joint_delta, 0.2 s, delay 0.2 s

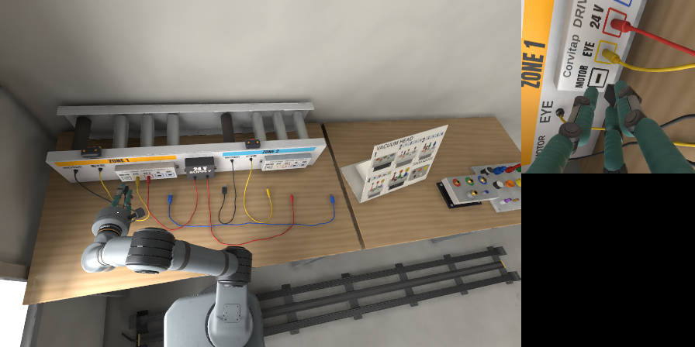R joints 10 -88 38 106 -100 71 -31, 549 336 79, 87 0 -49, -24 -86 -44, 25. Torso joints 655. Base. Camera 132 43 1004, 42 -22 -88, -17 -97 16

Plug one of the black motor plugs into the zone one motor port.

R506518507488489486499476
